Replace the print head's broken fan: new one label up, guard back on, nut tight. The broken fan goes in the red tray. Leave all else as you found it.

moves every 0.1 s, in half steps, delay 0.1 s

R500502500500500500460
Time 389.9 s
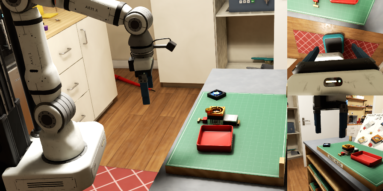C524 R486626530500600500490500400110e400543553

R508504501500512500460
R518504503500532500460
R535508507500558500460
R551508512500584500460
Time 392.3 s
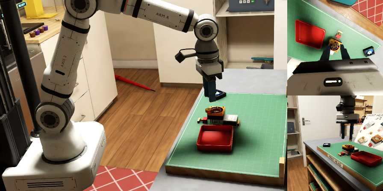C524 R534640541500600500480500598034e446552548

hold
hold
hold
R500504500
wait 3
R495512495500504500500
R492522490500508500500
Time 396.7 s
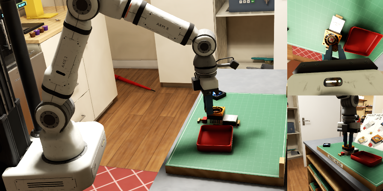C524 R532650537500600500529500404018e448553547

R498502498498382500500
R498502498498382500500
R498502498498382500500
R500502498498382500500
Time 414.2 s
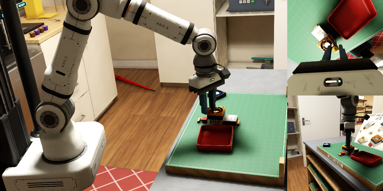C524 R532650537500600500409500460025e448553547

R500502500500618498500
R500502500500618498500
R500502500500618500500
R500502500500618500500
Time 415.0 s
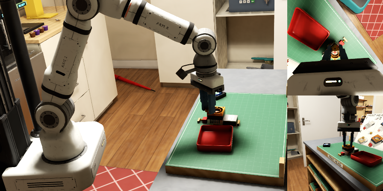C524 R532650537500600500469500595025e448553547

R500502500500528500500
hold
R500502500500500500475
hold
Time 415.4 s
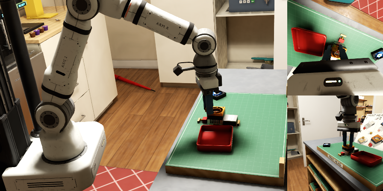C524 R532650537500600500490500599025e448553547

hold
hold
hold
hold
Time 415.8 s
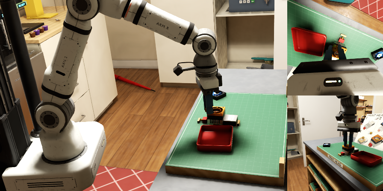C524 R532650537500600500490500599018e448553547

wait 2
R498502500500454500500
R498502500500408500500
R500502500500384500500
R500502500500382500500
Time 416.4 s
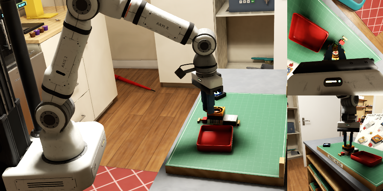C524 R532650537500600500442500582018e448553547

R500502500500382500500
R500502500500382500500
R500502500500382500500
R500502500500382500500
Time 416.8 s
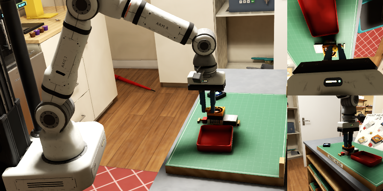C524 R532650537500600500401500512018e448553547

R500502500500382500500
R500502500498382500500
R500502500498382500500
R500502500500382500500
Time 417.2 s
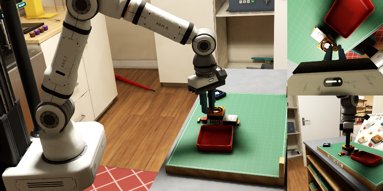C524 R532650537500600500425500434018e448553547

R500502500500382500500
R500502500500382500500
R500502500498382502500
R500502500498382500500
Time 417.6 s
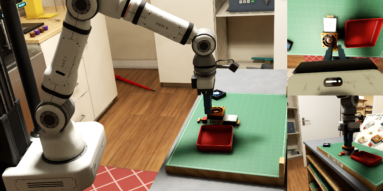C524 R532650537500600500498500400018e448553547

R500502500500382500500
R500502500500382500500
R500502500498382500500
R500502500498382500500
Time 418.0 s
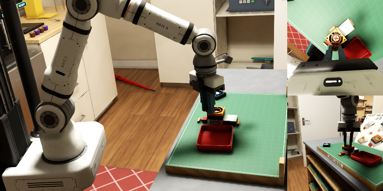C524 R532649537500600500573500431018e448553547

R500502500500382500500
R500502500500382500500
R500502500500382500500
R500502500498382500500
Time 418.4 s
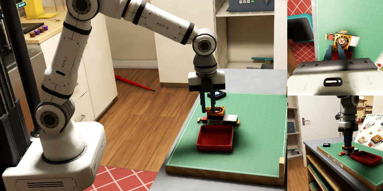C524 R532650537500600501600500508018e448553547

R500502502498382500500
R500502502500382500500
R500502500500382500500
R500502500500388500510
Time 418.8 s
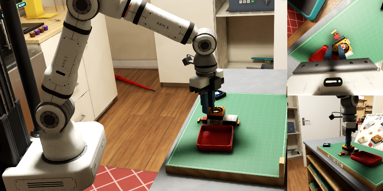C524 R532649537500600500561500579018e448553547

R500502500500428500507
R500502500500470500500
hold
R498502500500508500500
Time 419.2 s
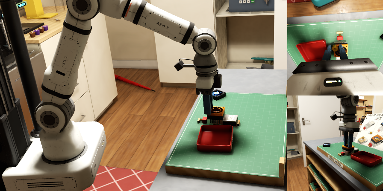C524 R532650537500600500532500595025e448553547

R498502500500548500500
R500502500500590498500
R500502500500614498500
R500502500500618500500
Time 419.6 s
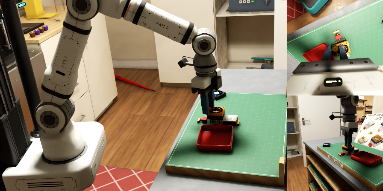C524 R532649537500600500575500566025e448553547

R500502500500618500500
R500502500500618500500
R498502500500618500500
R500502500500618500500
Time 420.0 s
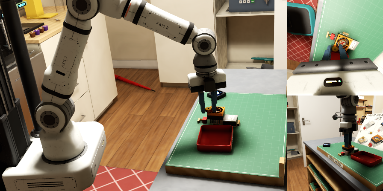C524 R532649537500600500599500489025e448553547

R500502500500618498500
R500502502500618498500
R498502500500618500500
R500502500502618500500
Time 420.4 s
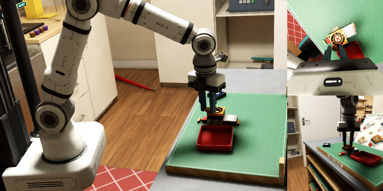C524 R532649537500600500558500419025e448553547

R500502500500618500500
R500502500500618500500
R500502500500618500500
R500502500500618498500
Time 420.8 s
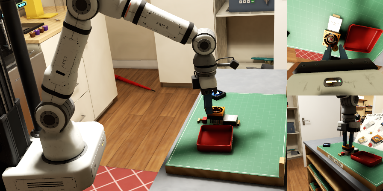C524 R532650537500600500479500402025e448553547

R500502500500618498500
R500502500500618500500
R500502500502618500500
R500502500500618500500
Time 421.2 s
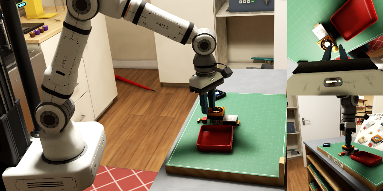C524 R532650537500600500413500450025e448553547

R498502500500618498500
R500502500500618500500
R500502500500618500500
R500502500500618500500
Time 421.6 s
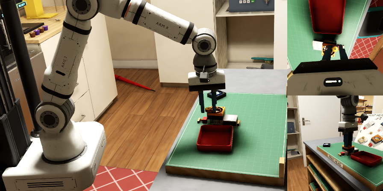C524 R532649537500600500405500531025e448553547

R500502500500618498500
R500502500500618498500
R500502500500618500500
R500502502500610500500
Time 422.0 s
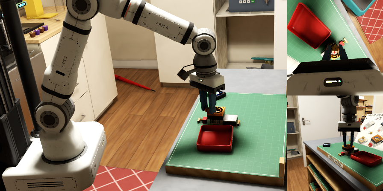C524 R532649537500600500459500591025e448553547

R500502500500570500500
R498502500500528500500
hold
R500502500500500500475
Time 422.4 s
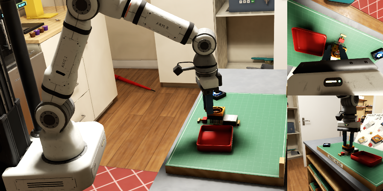C524 R532650537500600500490500599025e448553547

hold
hold
hold
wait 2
R500502500500458500500
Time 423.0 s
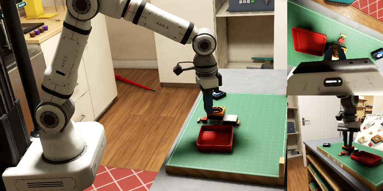C524 R532649537500600500490500599018e448553547

R500502500500414500500
R500502500500392500500
R500502500500392500500
R500502500500392500500
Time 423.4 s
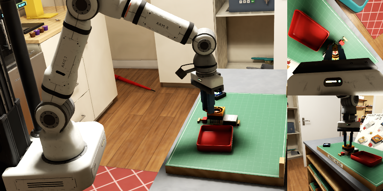C524 R532649537500600500437500578018e448553547

R500502500500392500500
R500502500500392500500
R500502500500392500500
R500502500500392500500
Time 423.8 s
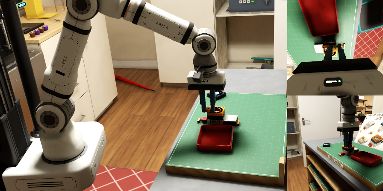C524 R532649537500600500401500513018e448553547

R500502500500392500500
R500502500500392500500
R500502500498392500500
R500502500498392500500
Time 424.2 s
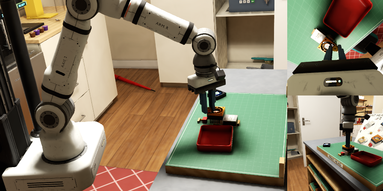C524 R532649537500600500419500441018e448553547

R500502500500398500500
R500498500500434502500
R500494500
R500494500500496500500
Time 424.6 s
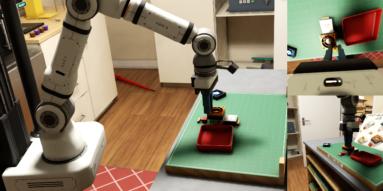C524 R532649537500600500465500406018e448553547

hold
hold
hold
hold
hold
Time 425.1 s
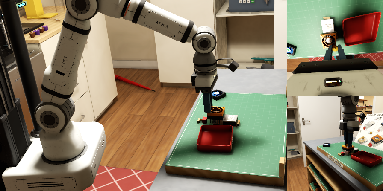C524 R532648537500600500465500406018e447553547

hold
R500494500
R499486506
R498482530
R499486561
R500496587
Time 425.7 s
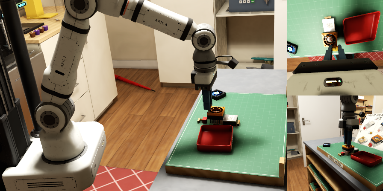C524 R532645541500600500465500406019e446552549

R500512598
R500546575
R500576545
R501580516
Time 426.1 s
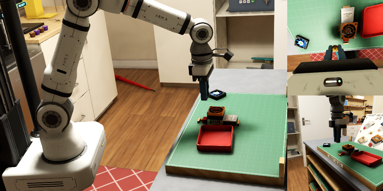C524 R532650558500600500465500406018e449553554

R501564504
R500542500
R498528500500502500516
R500514500
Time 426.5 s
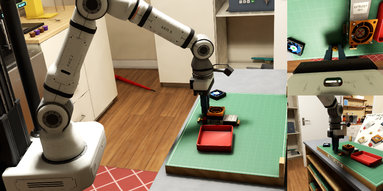C524 R532662559500600500465500406018e453555554

hold
hold
hold
hold
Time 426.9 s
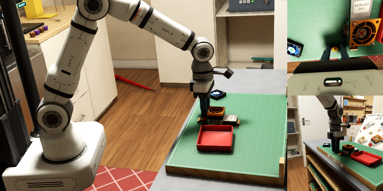C524 R532663559500600500464500407034e453556554

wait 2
R500490500
R500474500500500500532
R500450500
R499434496
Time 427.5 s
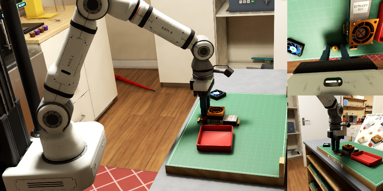C524 R532659559500600500464500407041e451554554

R506428479
R514436458
R523462435
R525490423
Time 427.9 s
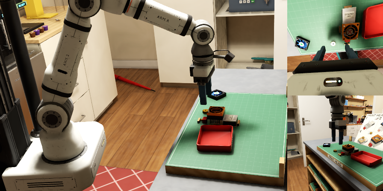C524 R534645553500600500464500407066e448553552

R522516429
R516528448
R509532473
R504530491
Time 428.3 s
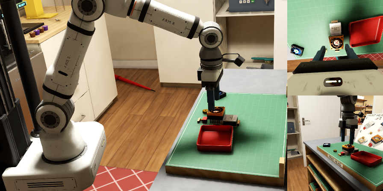C524 R538648540500600501464500407066e452555547

R500524500
R500516502
R500510500
hold
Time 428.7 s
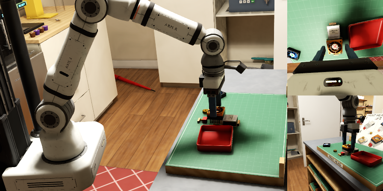C524 R538652540500600500464500407066e454556547

hold
R500502502500500500460
R500502502500500500460
R500502500500500500460
R500502500500500500460
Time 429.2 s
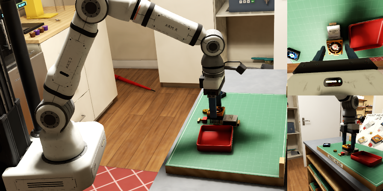C524 R538652540500600500464500407058e454556547

R500502500500500500460
R500502500500500500490
R498502500500500500490
R498502500500500500490
hold
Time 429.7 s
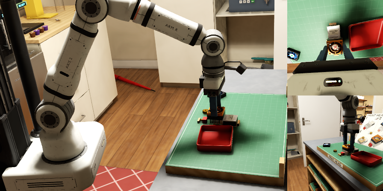C524 R538652540500600500464500407049e454556547

hold
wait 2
R500492500
R500480500
R500470500
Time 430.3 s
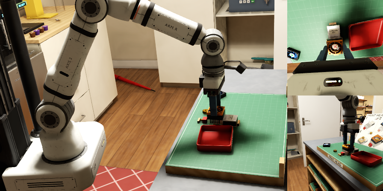C524 R538650540500600500464500407049e453556547

R504468503
R523472517
R546480535
R571492552
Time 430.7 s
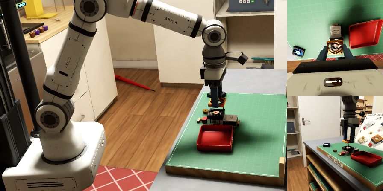C524 R543644544500600500464500407049e455557549

R583508558
R566540549
R541566532
R518564514
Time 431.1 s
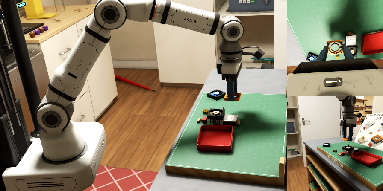C524 R556650553499600500464500407049e467565552

R506544503
R500522500
hold
hold
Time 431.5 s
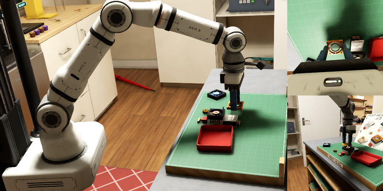C524 R557656554500600500464500407049e469567552

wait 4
R500512500
R500520500
R500528500
R498528500
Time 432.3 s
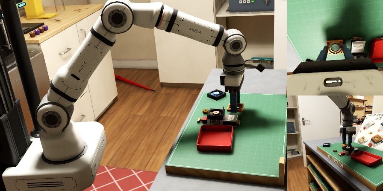C524 R557659554500600500464500407049e470568552

R498524500
R500516500500500498517
hold
R500504500
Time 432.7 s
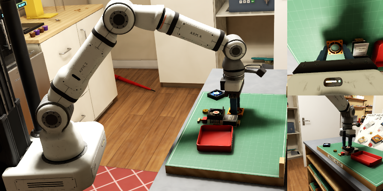C524 R557662554500600500464500407058e471568552

hold
hold
hold
R498488500
R498472500
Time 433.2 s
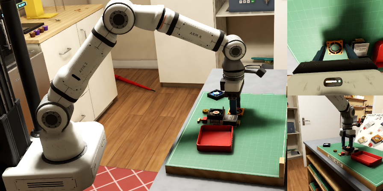C524 R557662554500600500464500407066e470568552

R498446500
R496430497
R477430483
R455442467
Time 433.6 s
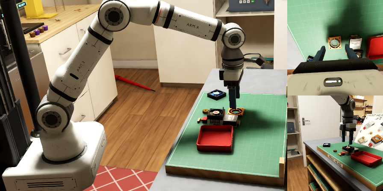C524 R555649553501600500464501407066e465564552

R434466451
R427490445
R436514453500498502500
R452530464
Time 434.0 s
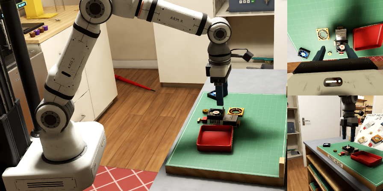C524 R542645543501600501465501406066e454556548

R475542481
R491544492
R500540500
R500532500
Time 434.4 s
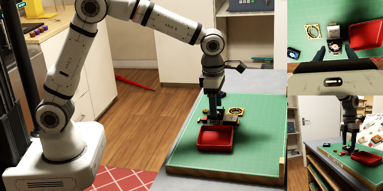C524 R539653540500600500465500406066e454556547

R498518500
hold
R500502502
R500502500500500500460
R500502500500500500460
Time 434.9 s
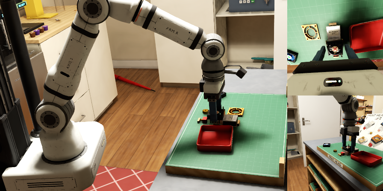C524 R538655540500600500465500406066e455557547

R500502500500500500460
R500502500500500500460
R500502500500500500460
R500502500500500500490
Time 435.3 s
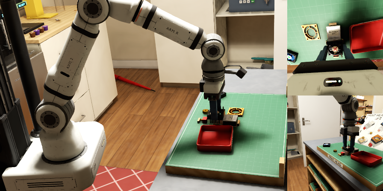C524 R538655540500600500465500406049e455557547

R500502500500500500490
R500502500500500500490
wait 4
R500492500
R500480500
R500470500
R500468500
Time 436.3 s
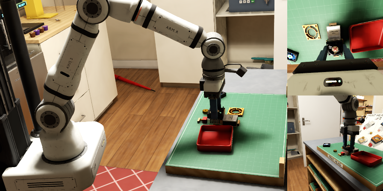C524 R538653540500600500465500406049e454556547

R500466500
R499466496
R494472478
R490478455
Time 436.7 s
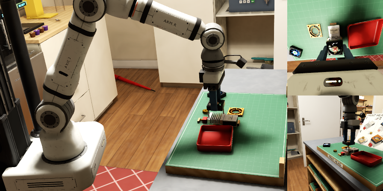C524 R538645539500600500465500406049e451555547

R485488428
R482498413
R479506404
R481512409
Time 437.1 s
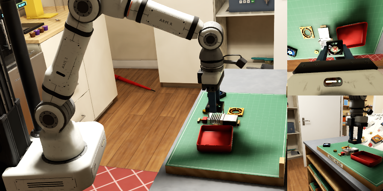C524 R535643525500600501465501406049e449554541

R487532430
R492550458
R497548481
R497532493
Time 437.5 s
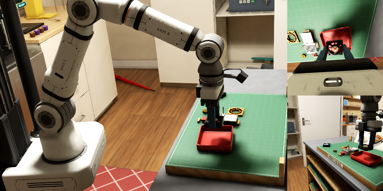C524 R533650512500600501465500406049e451556537

R498516500
hold
hold
hold
